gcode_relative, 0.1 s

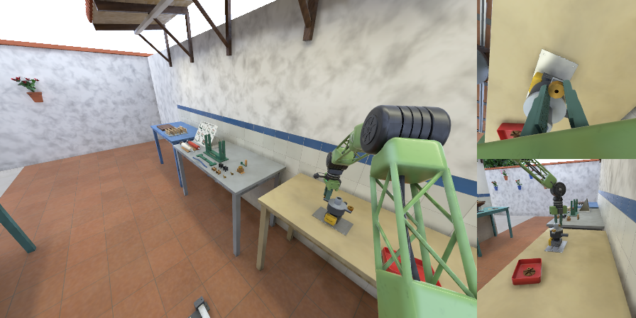R 923 243 128, 0 0 -100, 93 37 0, 25. Base. Camera 16 247 740, 74 51 -43, 57 -82 0

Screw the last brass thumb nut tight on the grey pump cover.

G91 G1 X-0.8 Y-0.6 Z0.0 A0.0 B0.0 C-3.4 S15.4
